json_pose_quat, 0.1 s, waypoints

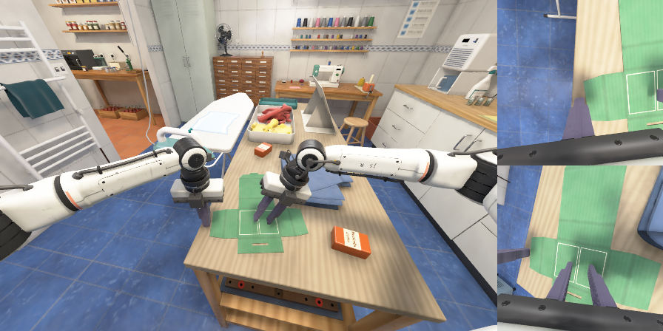R 449 -150 862, 9 36 -93, -21 -90 -37, 35. L 489 26 852, 0 1 -100, -23 -97 -1, 0. Base. Camera 151 -22 1315, 77 -21 -60, -26 -97 0
{"right": {"position": [0.449, -0.150, 0.862], "rotation": [0.189, -0.975, 0.114, -0.026], "gripper": 0.035}, "left": {"position": [0.489, 0.026, 0.852], "rotation": [0.004, -0.993, 0.117, -0.001], "gripper": 0.000}, "base": [0.000, 0.000, 0.000]}

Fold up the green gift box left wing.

{"right": {"position": [0.449, -0.150, 0.852], "rotation": [0.189, -0.974, 0.123, -0.023], "gripper": 0.000}, "left": {"position": [0.490, 0.026, 0.851], "rotation": [0.004, -0.993, 0.117, 0.000]}}
